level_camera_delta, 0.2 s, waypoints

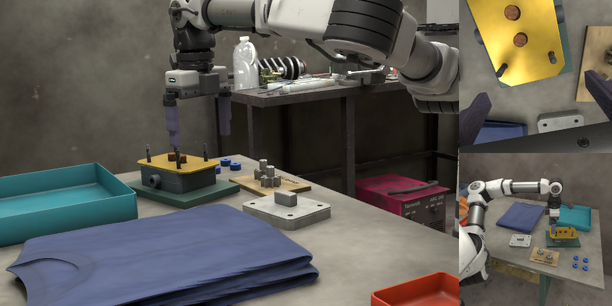R -65 203 1083, 0 100 1, 74 -1 68, 110. Base. Camera 328, -1 22 98, 100 6 0

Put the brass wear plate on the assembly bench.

R449501544500497501500 B500500500
